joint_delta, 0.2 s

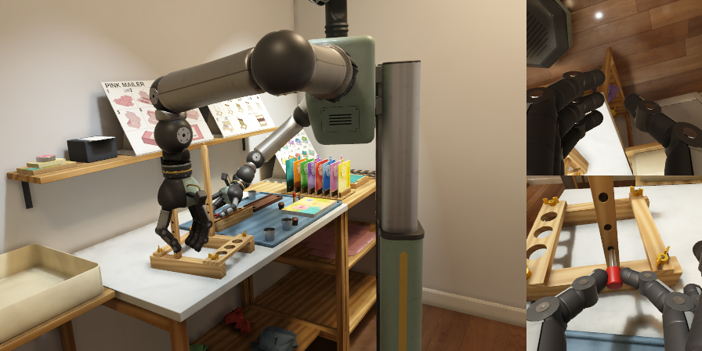R joints 36 61 -76 93 -15 29 130, 489 -164 105, 27 87 -42, 95 -30 -1, 9, tips 0 -14 144, 23 79 144, 0 12 146, -23 78 145. L joints 124 84 -131 120 -82 -1 -10, 379 444 236, 0 -1 -100, 71 71 0, 18, tips 0 19 145, 23 -18 147, 0 -17 146, -23 -18 147. Torso joints 856. Base. Camera 48 1250 560, 18 -96 -21, -98 -17 -6

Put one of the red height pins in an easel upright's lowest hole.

R500498500502500496500491t500519491i500500500m500471483r500500500 L500500500500500500500501t500499500i500500500m500500500r500500500 B500500500
